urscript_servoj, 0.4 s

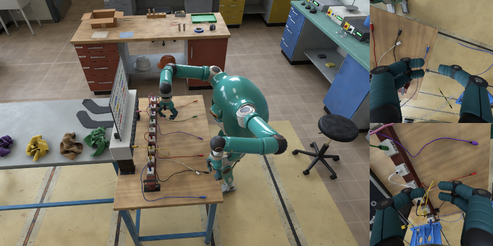R joints 122 40 -68 85 103 -101 -73, 496 -5 259, 1 0 -100, -84 55 -1, 24, tips 0 -21 130, 12 20 130, -12 20 130. L joints 99 113 -63 101 110 -100 -75, 395 488 270, 0 0 -100, 2 100 0, 24, tips 0 21 129, 12 -20 130, -12 -20 130. Torso joints 418. Base. Camera 749 1076 1300, -23 -67 -70, -94 33 -1
servoj([2.1216, 0.6925, -1.1903, 1.4762, 1.7891, -1.7584, -1.2746]) # right
rq_move(207) # right
set_thumb([0.000, -0.021, 0.130]) # right
set_index([0.012, 0.020, 0.130]) # right
set_middle([-0.012, 0.020, 0.130]) # right
servoj([1.7263, 1.9703, -1.1057, 1.7665, 1.9193, -1.7479, -1.3156]) # left
rq_move(206) # left
set_thumb([0.000, 0.021, 0.129]) # left
set_index([0.012, -0.020, 0.130]) # left
set_middle([-0.012, -0.020, 0.130]) # left
set_torso([0.418])
set_base([0.000, 0.000, 0.0000])

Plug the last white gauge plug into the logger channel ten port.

servoj([2.0934, 0.5654, -1.1610, 1.5392, 1.7535, -1.7409, -1.5826]) # right
rq_move(207) # left
